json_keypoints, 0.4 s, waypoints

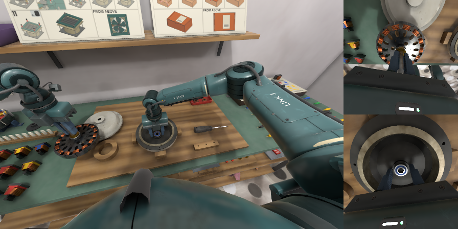R 466 -20 42, 0 0 -100, 0 -100 0, 45. L 448 294 175, 0 0 -100, -21 -98 0, 14. Base. Camera 110 -17 516, 70 -16 -70, -22 -98 0
{"right": {"points": [466.5, -20.4, 161.5, 466.1, 12.3, 41.6, 466.1, -52.9, 41.5]}, "left": {"points": [447.5, 293.8, 295.0, 444.1, 277.0, 175.0, 451.1, 310.5, 175.0]}, "base": [0.0, 0.0, 0.000]}

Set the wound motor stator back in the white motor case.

{"right": {"points": [465.8, -25.1, 192.0, 466.3, 12.1, 72.0, 464.5, -62.0, 72.0]}, "left": {"points": [446.9, 286.7, 298.9, 445.1, 276.9, 178.9, 449.2, 296.5, 178.9]}}
